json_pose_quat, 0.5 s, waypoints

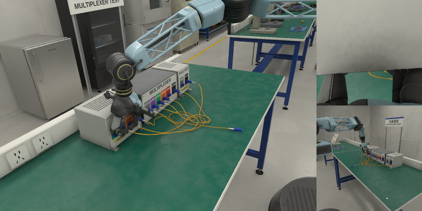R 922 281 59, 8 -10 -99, -33 -94 6, 5, tips 0 -15 156, 30 124 158, 0 13 160, -30 126 155. Camera 517 1005 585, 31 -83 -46, -95 -32 -7
{"arm": {"position": [0.922, 0.281, 0.059], "rotation": [0.040, 0.984, -0.167, 0.050], "gripper": 0.005, "thumb": [0.000, -0.015, 0.156], "index": [0.030, 0.124, 0.158], "middle": [0.000, 0.013, 0.160], "ring": [-0.030, 0.126, 0.155]}}

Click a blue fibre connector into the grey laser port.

{"arm": {"position": [0.921, 0.280, 0.058], "rotation": [0.037, 0.984, -0.166, 0.051], "gripper": 0.000, "thumb": [0.000, 0.003, 0.144], "index": [0.030, 0.126, 0.156], "middle": [0.000, -0.020, 0.135], "ring": [-0.030, 0.126, 0.156]}}
